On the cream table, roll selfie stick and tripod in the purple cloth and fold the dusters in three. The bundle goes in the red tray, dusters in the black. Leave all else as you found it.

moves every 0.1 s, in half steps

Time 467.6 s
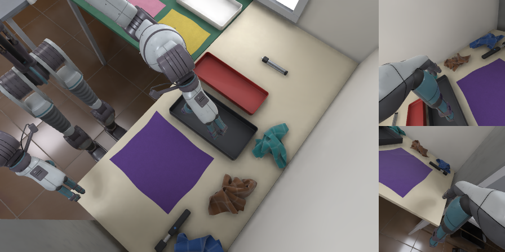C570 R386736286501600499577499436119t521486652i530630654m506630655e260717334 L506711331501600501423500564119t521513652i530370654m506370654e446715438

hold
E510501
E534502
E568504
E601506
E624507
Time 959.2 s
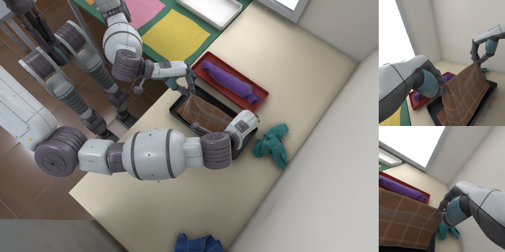C570 R543717329521596519573472563000t522551651i530569654m506567652e404686299 L496719367548585479417537459000t522452654i532436655m506440654e415730468

R517518517496498501500 L514520516499496503500e498498513
R515522518 L515520518499496503500e499496515
R513526519 L513526519499498504500
R515520518498500501500 L517520517499498503500
R515520518 L517520517499496504500
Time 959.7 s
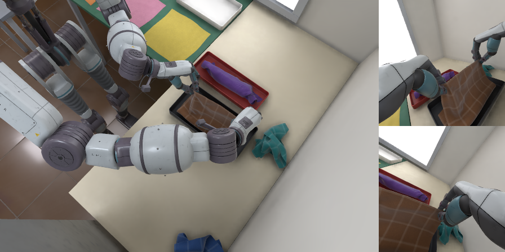C570 R547723334520597517572474564000t522551651i530569654m506567652e408685304 L500725371546587479417534456000t522452654i532436655m506440654e414729472

R515526518497500503500 L515524518499496504500
R514522516 L514522516
R517520517499498503500 L514522516499498503500
R515524518499498503500 L515522518499496504500
R516522520 L515522518499496504500
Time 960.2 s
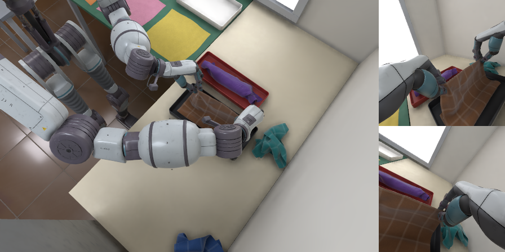C570 R550728338517597516572477565000t522551651i530569654m506567652e413684309 L503731375544588480417531454000t522452654i532436655m506440654e413729475

R515520518496500501500 L515522518499496503500e503496514
R514520516 L514522516499498503500
R512516515 L512516515499498503500
R508514510498500501500 L508512512
R503508503 L504506505
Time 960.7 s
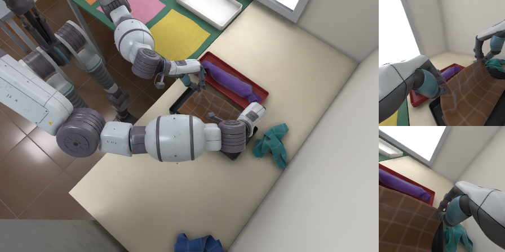C570 R554734342516598514572479566000t522551651i530569654m506567652e416684313 L507736380542589480417528451000t522452654i532436655m506440654e414728478

hold
hold
hold
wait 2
R501500502
L498500501
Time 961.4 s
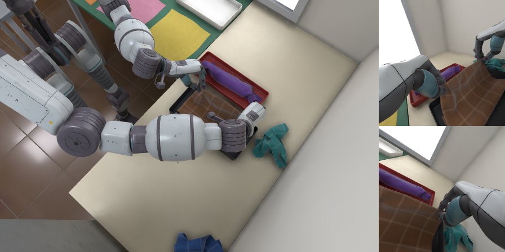C570 R554734343516598514572479566000t522551651i530569654m506567652e417684313 L507736380542589480417528452000t522452654i532436655m506440654e414728478

hold
hold
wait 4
R499502496 L499504496501498502500
R495506493502498499500 L495506493
R492510490 L492510490
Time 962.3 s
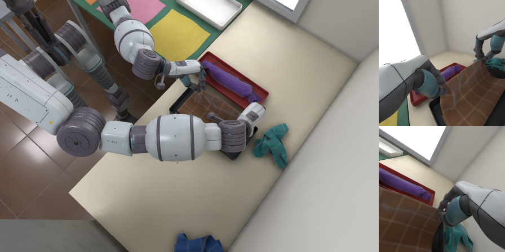C570 R554734342516598514572479566000t522551651i530569654m506567652e416684313 L507737379541589481417528451000t522452654i532436655m506440654e413728477

R489514487502500499500 L489512487502498499500
R487514488501500497500e485508488 L488514485
R486514486503500497500e485510488 L488512485502496499500
R488514485e486510490 L489514487503498501500
R488516485504498499500 L488514485503498501500
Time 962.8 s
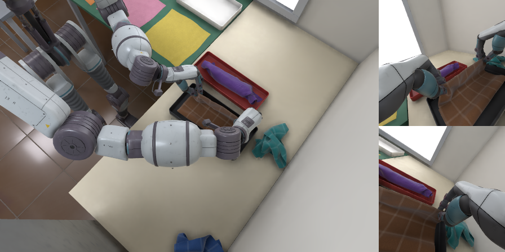C570 R551738339518597516571476566000t522551651i530569654m506567652e413686311 L504740376542589483418529450000t522452654i532436655m506440654e411729473

R489516487 L489514487503498501500
R488514485501498497500 L488512485502496499500
R486514486 L488514485e499502485
R486516486501500497500 L488514485502498499500
R489514487 L488514485503498501500e509502490
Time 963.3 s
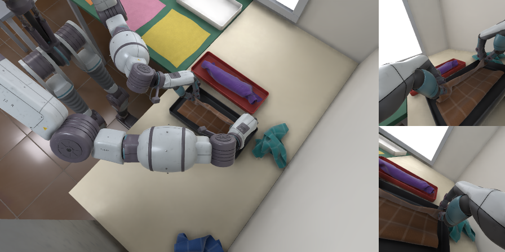C570 R548741335519597517570474566000t522551651i530569654m506567652e410688310 L501743372542589486420530449000t522452654i532436655m506440654e410730469

R489516487504500499500 L489514487e514500493
R488516485 L489514487e522498496
R488516485502498499500 L488512485500498500500e520498497
R489514487 L489514487503498501500e512500492
R488514485501498497500 L488514485503498501500e501502485
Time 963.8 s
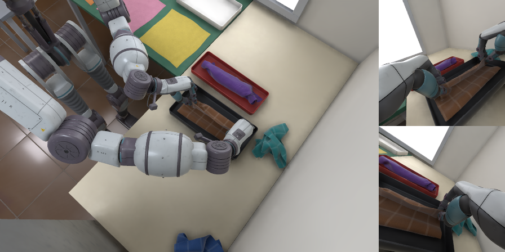C570 R546745332520596519569472566000t522551651i530569654m506567652e408690309 L498747369542590487420530448000t522452654i532436655m506440654e414730467

R488514485 L488516485
R486518486 L488514485
R488514485502500499500 L489514487502498499500
R488516485 L488514485
R488516485501500497500 L488514485503498501500
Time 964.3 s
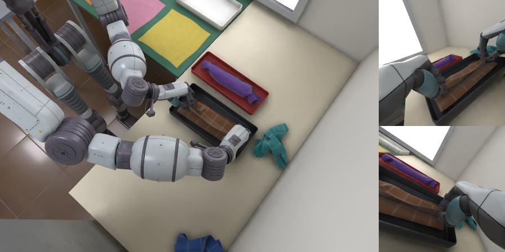C570 R542749328521596521569471566000t522551651i530569654m506567652e405692309 L495751365542590490421531447000t522452654i532436655m506440654e412731464

R489514487501500497500 L488514485
R492510488 L490512489500498500500
R495508493 L493508492500498500500
R497504497
hold
